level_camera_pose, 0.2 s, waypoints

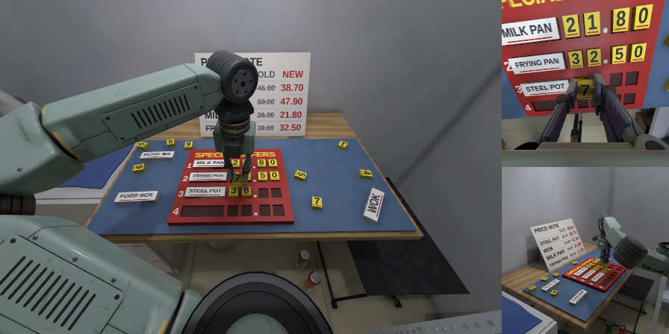R -34 365 330, 0 100 1, 100 0 -9, 25. Base. Head 4 46. Camera 461, 0 72 70, 100 0 0
R492591333500600501600500491025 B500500500 E500500

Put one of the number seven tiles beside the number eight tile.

R505593331500600501600500499000
